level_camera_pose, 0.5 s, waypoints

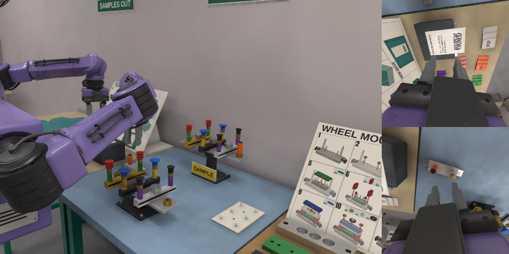R -198 355 1045, -1 100 -1, 96 0 -27, 30. L -365 305 1160, 0 100 0, -86 0 -50, 40. Base. Camera 477, 1 27 96, 100 -4 0
R450589511499600499596500473030 L409576540500600500414500450040 B500500500

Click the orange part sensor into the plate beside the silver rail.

R445599520500600501596500472030
